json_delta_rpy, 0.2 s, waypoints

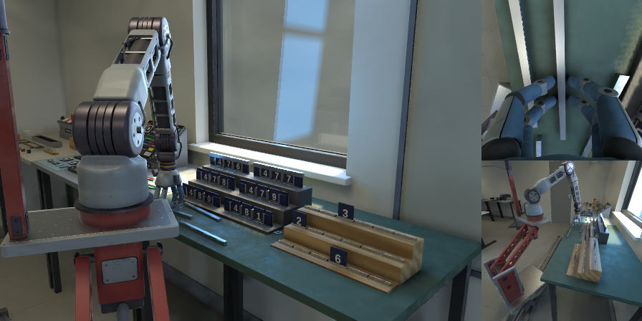R 704 -187 15, 0 0 -100, 53 -85 -1, 19, tips 19 -17 147, 18 18 146, -18 17 146, -18 -18 146. Base. Camera -746 -1 516, 93 -29 -22, -30 -95 0

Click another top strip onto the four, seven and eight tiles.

{"arm": {"rotation": {"roll": -0.2, "pitch": 0.0, "yaw": -0.9}, "grip": 0.04, "thumb": {"thumb_x": 0.0, "thumb_y": 8.0, "thumb_z": 0.0}, "index": {"index_x": 0.0, "index_y": -6.9, "index_z": 0.0}, "middle": {"middle_x": 0.0, "middle_y": -6.9, "middle_z": 0.0}, "ring": {"ring_x": 0.0, "ring_y": 7.1, "ring_z": 0.1}}}
